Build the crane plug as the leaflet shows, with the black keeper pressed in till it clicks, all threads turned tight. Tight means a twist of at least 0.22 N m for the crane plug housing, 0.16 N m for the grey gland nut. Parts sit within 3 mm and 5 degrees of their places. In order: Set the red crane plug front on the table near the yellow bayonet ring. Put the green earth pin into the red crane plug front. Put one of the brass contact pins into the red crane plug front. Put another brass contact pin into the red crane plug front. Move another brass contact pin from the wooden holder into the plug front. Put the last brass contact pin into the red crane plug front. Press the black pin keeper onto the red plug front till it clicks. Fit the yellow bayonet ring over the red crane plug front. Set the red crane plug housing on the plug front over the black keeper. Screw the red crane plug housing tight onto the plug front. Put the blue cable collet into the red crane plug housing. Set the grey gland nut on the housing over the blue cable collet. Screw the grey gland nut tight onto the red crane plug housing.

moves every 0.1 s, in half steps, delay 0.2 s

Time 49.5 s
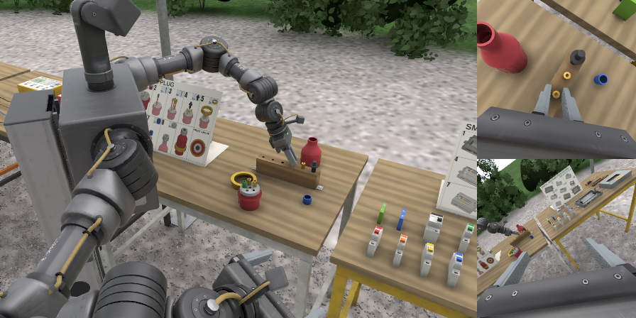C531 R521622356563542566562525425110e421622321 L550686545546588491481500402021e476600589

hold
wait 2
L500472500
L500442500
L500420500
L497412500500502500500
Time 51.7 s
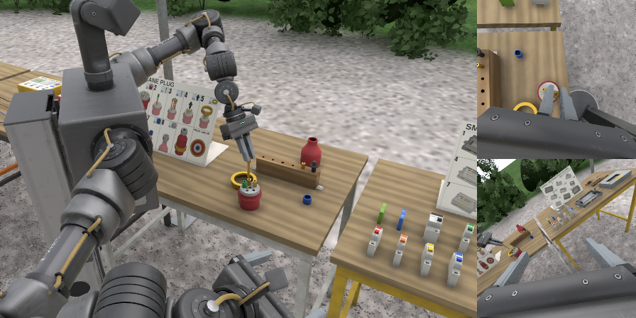C531 R521623355563542566562525425110e421621322 L508657504532588465426500433012e473577586

L500506500
hold
hold
hold
L500514503
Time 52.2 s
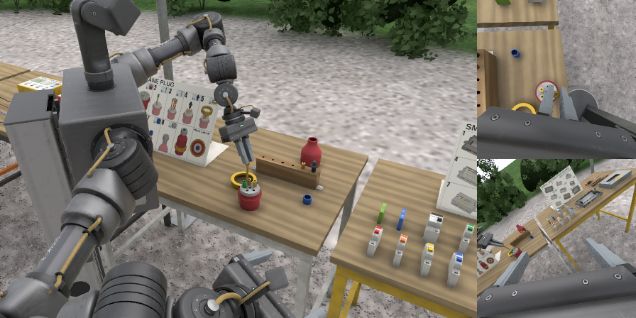C531 R522622356563542566562525425110e421621322 L507659504531588465425500434012e474579585

L500530500501500501500
L500544500
L500546500
L500540500
L500534500
L499540501e506526500
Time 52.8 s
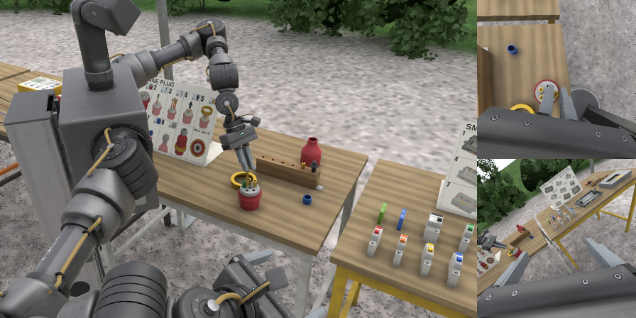C531 R522622356563542566562525425110e421621322 L508667504531589465425500434012e477585585

L499552501
L500560500
L500556500
L499536501
hold
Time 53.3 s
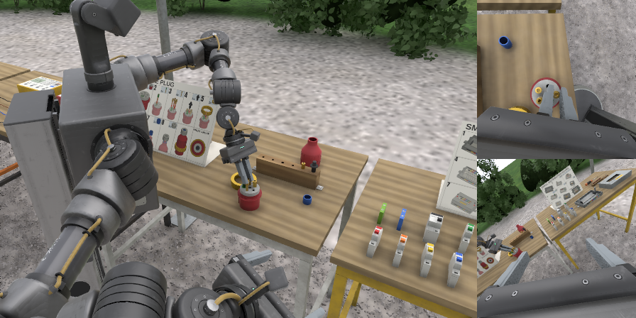C531 R521622356563542566562525425110e421622321 L508680503531589465425500434012e479595585

hold
hold
L500500500500500500507
hold
hold
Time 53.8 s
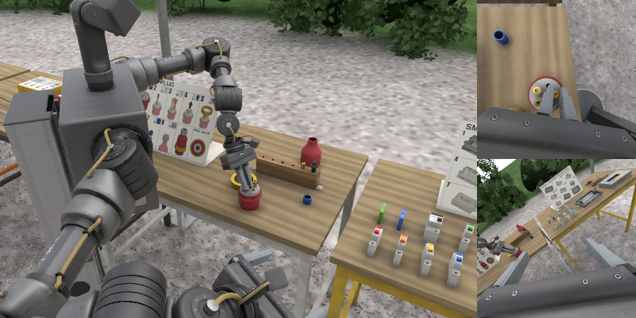C531 R521622356563542566562525425110e421622321 L507684504531589465425500434012e479599585

hold
L500496500
L500476500
L504454504500498500500
L524442516500492500500
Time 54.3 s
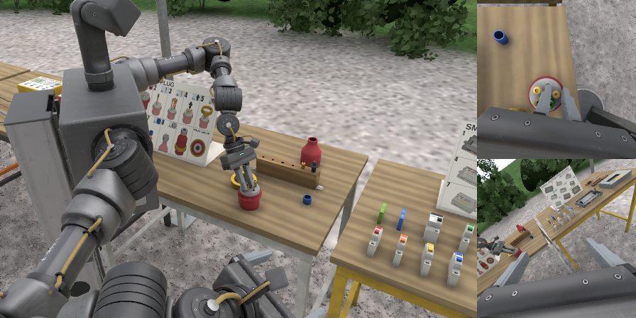C531 R522622356563542566562525425110e421622321 L507684504531589465425500434019e479599585

L545448532500484500500
L566462547500478500500
L583480559500472500500e489480511
L590492563500470500500
L591496565500470500500
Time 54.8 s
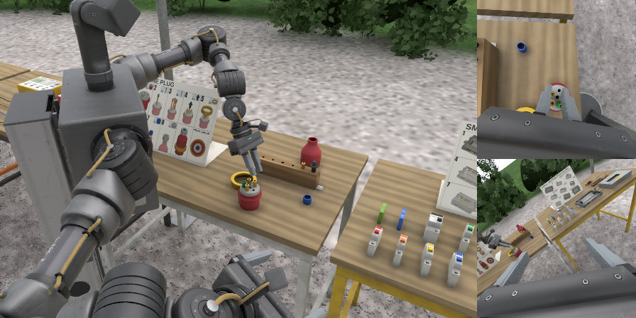C531 R521622355563541566562525425110e421622321 L516672510534588469432500426019e476590587

L587500563500470500500
L587504563500468497500
L588508565500468497500
L586512562500470500500
L580516559500472500500
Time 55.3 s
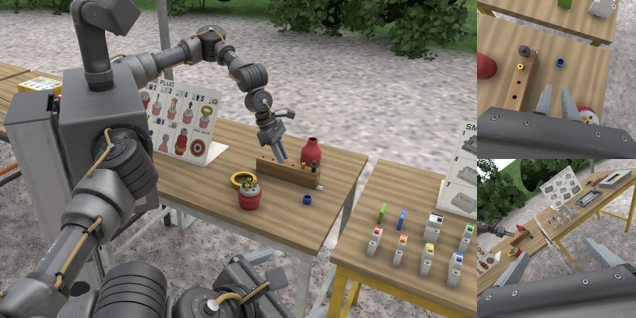C531 R521622356563542566562525425110e421622322 L540671526542588479455500410019e476590588

L567518549501476499500
L545526532501484499500
L522532514501492499500
L507526504
L500514500
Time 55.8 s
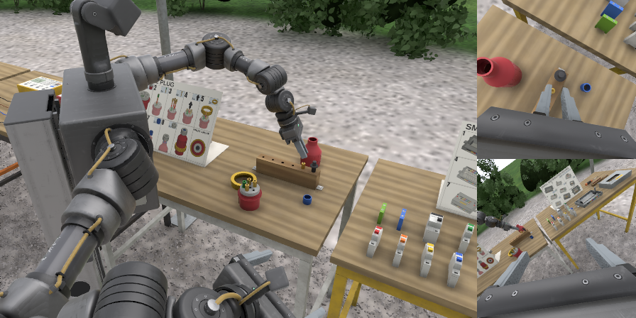C531 R522622356563542566562525425110e421622322 L559676540545589489477500403019e480596583

L499504499
hold
L500500500
hold
L500502500
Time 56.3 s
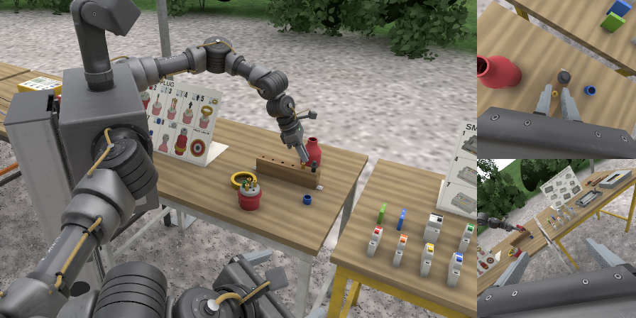C531 R522622356563542566562525425110e421622321 L560679540546588490478500402019e481598582

L500512500e500504500
L500524500e501510499
L500528500e501516499
L499524501e500514500
L500512500e499508501
Le499504501
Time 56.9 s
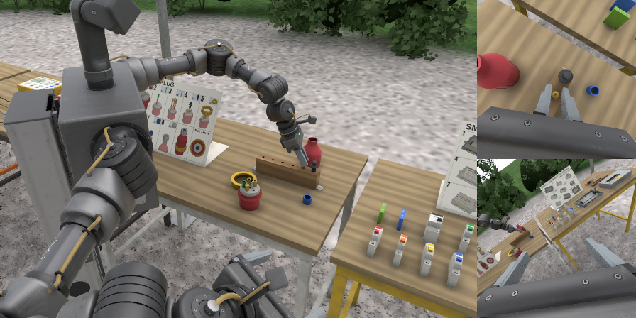C531 R521623356563542566562525425110e421621322 L560684540546588490478500403019e481600582

hold
L499500501500500500490
L500500500
hold
hold
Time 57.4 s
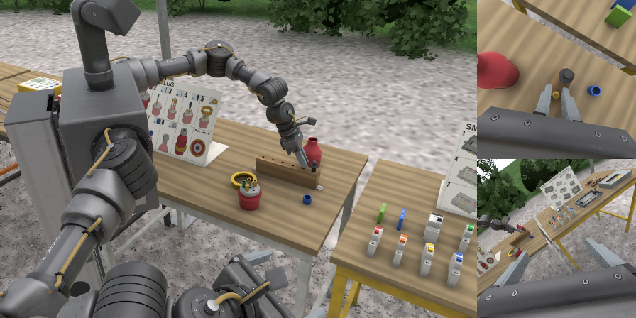C531 R521622356563542566562525425110e421622322 L559685540546588490478500403019e481602582

hold
hold
L500474500
L500444500
L500418500
L496412499
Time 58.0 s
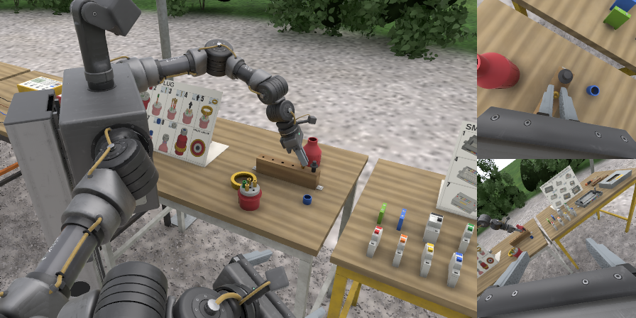C531 R522622356563542566562525425110e421622322 L560682540546588490478500402012e481601582

L489410491500504500500e487436501
L475420480500510500500
L448442458500520500500
L424462440500530500500
L410480431500534500500
